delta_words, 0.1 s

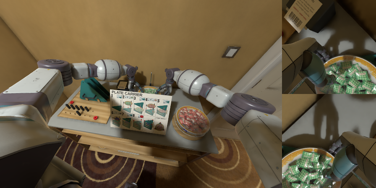R 172 644 623, -70 71 -6, 71 70 1, 46, tips 21 25 153, 30 92 154, 6 90 155. L -15 646 654, 67 70 -25, 67 -72 -20, 45, tips 21 -25 153, 30 -90 155, 6 -91 155. Base. Head 22 46. Camera 708, 0 72 70, 100 0 0

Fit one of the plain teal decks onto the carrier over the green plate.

R right 9 near 1 close 2t500500500i500498500m500500500 L left 9 away 2 close 1t500500500i500500500m500500500 B500500500
